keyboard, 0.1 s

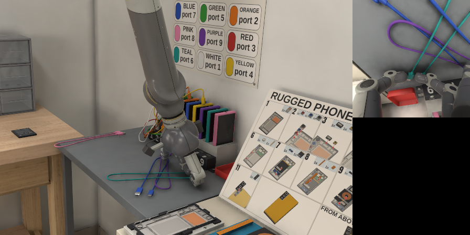R 62 464 993, 30 93 21, -38 -9 92, 16, tips 0 -21 158, 30 124 157, 0 18 160, -30 124 157. Base. Camera 473, 1 29 96, 100 -4 0

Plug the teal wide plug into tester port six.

> x6 thumb 0 5 0 middle 0 -5 0
